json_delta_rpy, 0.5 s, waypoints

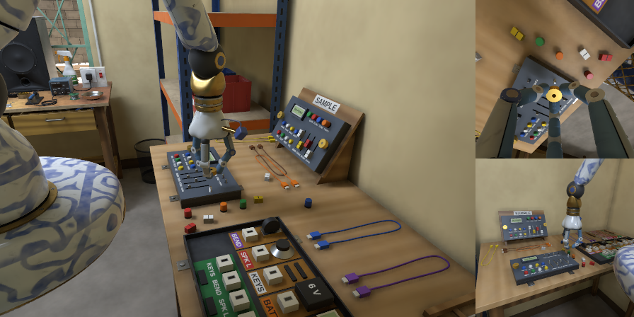R 421 159 89, 1 0 -100, -100 -3 -1, 18, tips 0 -18 146, 15 8 146, -15 8 146. Base. Camera 269 -465 426, 30 85 -43, 95 -32 1

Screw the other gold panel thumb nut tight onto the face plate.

{"arm": {"position": {"x": -3.8, "y": 1.3, "z": -12.0}, "rotation": {"roll": 0.1, "pitch": -0.3, "yaw": 22.0}, "grip": 0.03, "thumb": {"thumb_x": 0.0, "thumb_y": 12.7, "thumb_z": -6.1}, "index": {"index_x": -13.2, "index_y": -8.7, "index_z": -7.2}, "middle": {"middle_x": 12.3, "middle_y": -9.1, "middle_z": -7.1}}, "base": {"forward": 0.1, "left": 0.0, "turn_left": 0.0}}
